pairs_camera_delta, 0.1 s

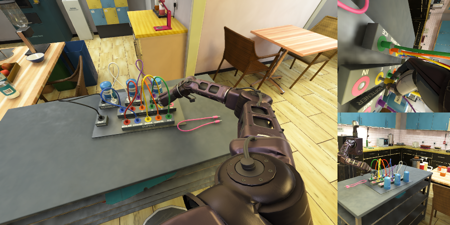R -42 -59 726, -48 -3 88, -69 63 -36, 2, tips 14 29 104, 13 49 106, 6 38 53, -9 36 47, -18 35 43. Base. Head -36 49. Camera 583, 0 -66 -75

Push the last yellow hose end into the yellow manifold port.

position x=+0 y=+2 z=+3 rotation rx=-0.6 ry=-0.4 rz=+0.3 grip=-2 thumb thumb_x=+4 thumb_y=+26 thumb_z=-12 index index_x=+5 index_y=-27 index_z=-14 middle middle_x=+0 middle_y=+0 middle_z=+0 ring ring_x=+0 ring_y=+0 ring_z=+0 little little_x=+0 little_y=+0 little_z=+0 | base forward=+0 left=+0 turn_left=+0.0
